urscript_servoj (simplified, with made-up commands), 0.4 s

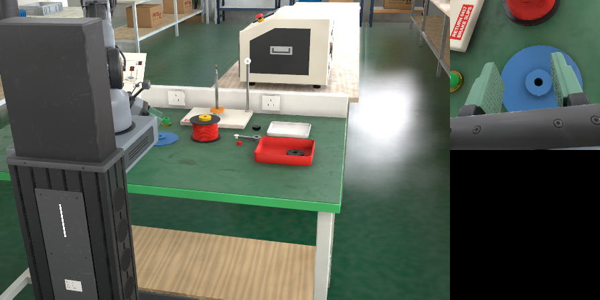R joints -25 51 123 -81 59 -6, 419 -9 73, 29 -80 -53, -94 -33 -1, 56. Torso joints 571. Base. Camera -1170 -646 651, 90 22 -38, 23 -97 -2
servoj([-0.4331, 0.8915, 2.1480, -1.4206, 1.0243, -0.1105])
rq_move(103)
set_torso([0.571])
set_base([0.000, 0.000, 0.0000])

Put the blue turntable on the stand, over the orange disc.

servoj([-0.5166, 0.9404, 2.1280, -1.3250, 1.0265, -0.0789])
set_base([0.000, 0.000, -0.0001])
